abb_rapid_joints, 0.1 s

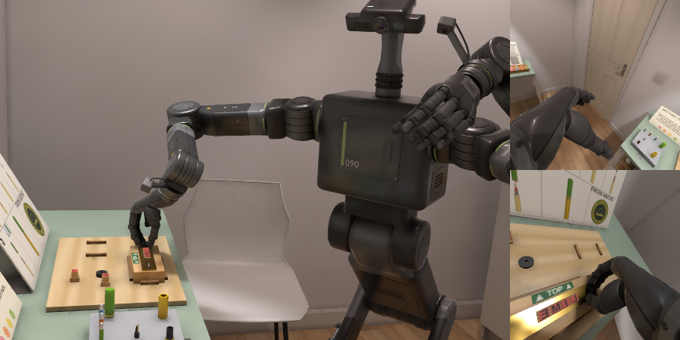R joints 77 70 -92 115 51 -103 136, 388 -428 839, 1 0 -100, 2 -100 0, 17, tips 15 29 124, 24 62 125, 6 62 125, -10 43 56, -22 42 51. L joints 76 58 -27 125 64 -91 95, 468 226 1211, 43 -60 -68, -86 -50 -10, 96, tips 15 12 123, 21 -106 124, 4 -106 125, -13 -107 122, -28 -104 102. Torso joints 268. Camera 1345 562 1320, -80 -56 -21, -59 81 7
T_ROB_R: MoveAbsJ [76.8,70.1,-91.6,115.1,51.2,-103.0,135.6], vmax, fine, tool0;
T_ROB_R: g_MoveTo 17.3;
T_ROB_R: Set_thumb [14.8,29.5,124.0];
T_ROB_R: Set_index [24.1,61.9,124.8];
T_ROB_R: Set_middle [6.2,61.6,125.3];
T_ROB_R: Set_ring [-10.5,42.5,55.9];
T_ROB_R: Set_little [-21.8,41.5,50.9];
T_ROB_L: MoveAbsJ [75.5,57.9,-26.7,125.4,64.3,-90.9,94.8], vmax, fine, tool0;
T_ROB_L: g_MoveTo 96.0;
T_ROB_L: Set_thumb [15.0,12.0,123.1];
T_ROB_L: Set_index [21.1,-105.6,124.2];
T_ROB_L: Set_middle [4.0,-106.2,125.3];
T_ROB_L: Set_ring [-12.6,-106.9,121.5];
T_ROB_L: Set_little [-28.2,-104.4,102.2];
Set_torso [268.1];

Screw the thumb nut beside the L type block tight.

T_ROB_R: MoveAbsJ [76.2,66.8,-89.5,110.6,56.6,-108.4,143.6], vmax, fine, tool0;
T_ROB_R: g_MoveTo 15.6;
T_ROB_R: Set_thumb [14.8,29.4,124.0];
T_ROB_R: Set_middle [6.2,61.7,125.3];
T_ROB_R: Set_ring [-10.7,42.8,55.5];
T_ROB_R: Set_little [-21.4,41.5,50.9];
T_ROB_L: MoveAbsJ [75.5,57.9,-26.7,125.4,64.4,-90.9,94.7], vmax, fine, tool0;
